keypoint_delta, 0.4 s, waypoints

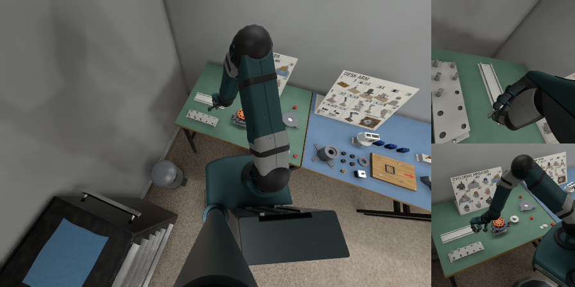R 4 787 566, 0 100 1, -28 -1 96, 1, tips 15 38 124, 23 53 125, 6 54 125. Base. Camera 926, 0 93 36, 100 0 0

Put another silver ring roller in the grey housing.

R598465490497500502505501495t501506498i499496499m500498499 B500500500
